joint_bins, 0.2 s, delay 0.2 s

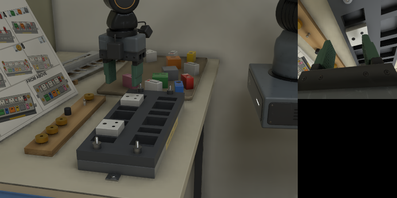R joints -25 34 94 0 53 129, 507 206 97, 0 0 -100, -97 26 0, 56. Torso joints 475. Base. Camera 345 1098 381, 11 -93 -35, -99 -11 -1

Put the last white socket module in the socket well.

148 121 139 127 123 123 151 128 128 128 128
